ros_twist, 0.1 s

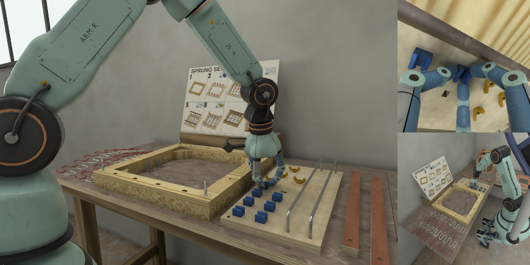R 431 -235 19, 19 0 -98, 98 -1 19, 20, tips 0 -18 146, 17 9 146, -16 8 146. Base. Camera -200 -458 283, 81 56 -18, 56 -83 -4

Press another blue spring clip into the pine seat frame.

twist: {linear: {x: 0.000, y: 0.000, z: 0.000}, angular: {x: 0.00, y: 0.00, z: 0.00}}
gripper: {position: 0.005}
thumb: {thumb_x: 0.000, thumb_y: 0.017, thumb_z: -0.013}
index: {index_x: -0.014, index_y: -0.010, index_z: -0.011}
middle: {middle_x: 0.016, middle_y: -0.010, middle_z: -0.011}
cmd_vel: {linear: {x: 0.000, y: 0.000}, angular: {z: 0.00}}
